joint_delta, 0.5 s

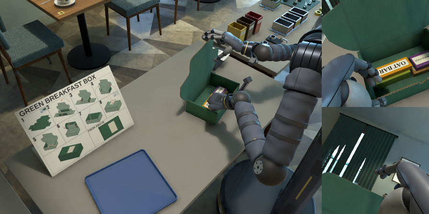R joints 9 22 -55 123 -58 -51 77, 481 -3 304, 79 27 -55, 57 1 82, 96, tips 16 -12 123, 24 105 124, 7 106 125, -10 40 66, -21 39 60. L joints -10 43 -40 128 3 -51 69, 347 108 113, 1 -42 -91, -100 -2 0, 26, tips 15 -26 124, 24 -67 125, 6 -68 125, -10 -40 66, -21 -40 59. Torso joints 830. Base. Camera 37 1020 1071, 39 -57 -72, -82 -57 0

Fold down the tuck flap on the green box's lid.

Rt500500500i500500500m500500500r500499500l500500500 L493461486441466538494491t500495500i500504500m500504500r500500500l500500499 B500500500
